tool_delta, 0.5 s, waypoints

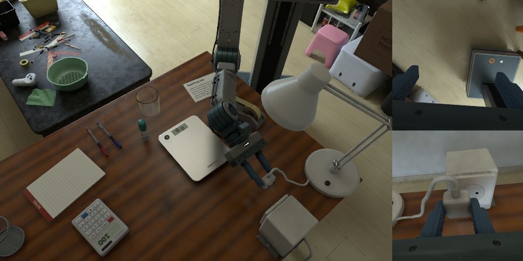R 193 764 372, 56 39 -73, -79 0 -61, 35. L 717 562 678, 0 100 0, -99 0 12, 110. Camera 1641, 0 82 57, 100 0 0

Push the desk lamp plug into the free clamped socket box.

R473527533500502500491 L500500500500500500500
